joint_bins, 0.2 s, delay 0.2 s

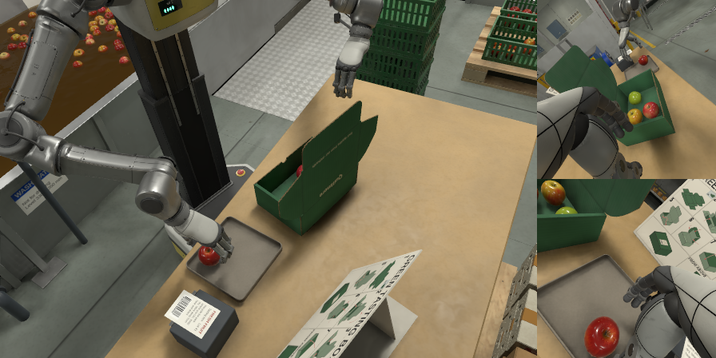R joints 22 61 -50 104 50 -48 19, 553 -351 903, -18 -6 -98, 87 46 -19, 81, tips 11 3 134, 25 99 136, 7 100 136, -11 100 132. L joints 12 50 -18 123 74 -71 -29, 504 251 1028, 2 -7 -100, -34 94 -7, 43, tips 14 -21 134, 25 -81 136, 6 -80 135, -12 -81 131. Torso joints 916. Base. Camera 1143 -580 1812, -52 41 -75, 69 72 -10

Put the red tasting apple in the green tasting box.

122 119 125 116 119 137 125 157 130 133 128 128 123 128 128 122 128 128 123 129 128 128 128 128 128 128 128 108 128 128 128 128 128 128 128 128 128 128 128 128 128 128 128 128
